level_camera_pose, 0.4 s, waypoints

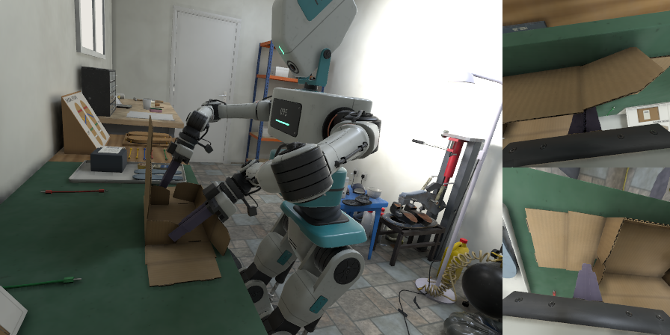R -260 375 920, -36 90 -24, 37 -10 -92, 0. L -150 392 668, -72 64 -27, 35 0 -94, 2. Base. Camera 422, 3 27 96, 99 -12 0
R435594480464590476537490408000 L462598417428564473535500406002 B500500500

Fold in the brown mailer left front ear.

R437580481468594486498485401040 L463601417430567475534500406003
